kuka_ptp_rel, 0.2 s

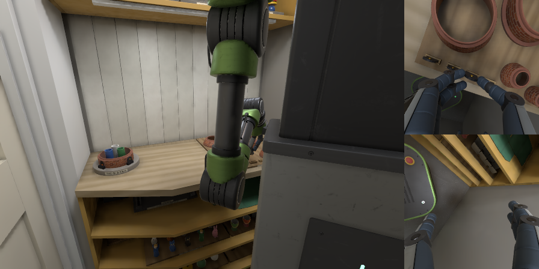R joints -25 -26 122 11 -105 26, 310 -108 737, 45 8 -89, 89 -4 45, 126, tips 0 -75 146, 12 74 147, -12 74 147. L joints -3 -16 139 10 -77 153, 423 206 899, 18 13 -97, 88 -47 10, 18, tips 0 18 145, 12 -20 147, -12 -15 145. Torso joints 585. Base. Camera -397 110 1239, 87 37 -32, 39 -92 0

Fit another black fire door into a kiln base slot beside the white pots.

L: PTP_REL {A1 3.87, A2 -0.14, A3 1.20, A4 -1.52, A5 -1.57, A6 -13.11}
L: GRIP(3.8)
